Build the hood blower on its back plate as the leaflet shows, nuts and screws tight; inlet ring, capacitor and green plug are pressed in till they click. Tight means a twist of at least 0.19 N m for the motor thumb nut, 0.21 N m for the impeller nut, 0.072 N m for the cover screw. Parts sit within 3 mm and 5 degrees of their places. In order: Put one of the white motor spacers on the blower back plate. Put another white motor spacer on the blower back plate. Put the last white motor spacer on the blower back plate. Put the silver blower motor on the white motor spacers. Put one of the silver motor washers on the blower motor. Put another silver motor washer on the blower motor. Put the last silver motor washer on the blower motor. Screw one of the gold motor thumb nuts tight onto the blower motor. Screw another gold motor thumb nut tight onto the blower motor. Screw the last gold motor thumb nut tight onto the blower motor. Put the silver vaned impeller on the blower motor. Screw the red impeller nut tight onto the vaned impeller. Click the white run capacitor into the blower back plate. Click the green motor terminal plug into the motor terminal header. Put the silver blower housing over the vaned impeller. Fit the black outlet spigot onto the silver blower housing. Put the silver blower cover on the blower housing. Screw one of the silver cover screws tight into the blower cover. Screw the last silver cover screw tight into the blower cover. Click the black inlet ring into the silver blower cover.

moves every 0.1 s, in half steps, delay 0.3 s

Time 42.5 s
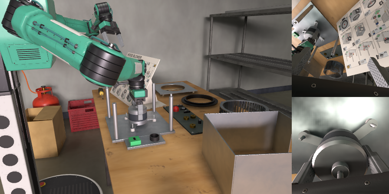C517 R484593489499600500474500597083e465519400 L457522567532588465553514584110e402499668

hold
hold
hold
hold
R498500500
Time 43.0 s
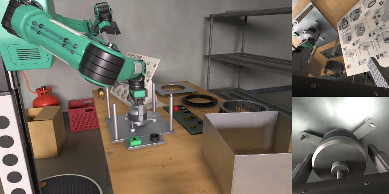C517 R484593490500600501474499597102e465518400 L456522567532588465553514584110e402499668

hold
hold
R498482500
R498464500
R498440500
R500422500
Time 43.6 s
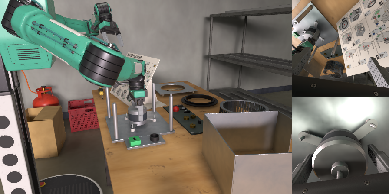C517 R484593490499600501474499597102e465519400 L456522567532588465553514584110e402499668

R515410509500498500500
R537414519
R564438533500496500500
R583466540500494500500e542484555
R593484545500494500500
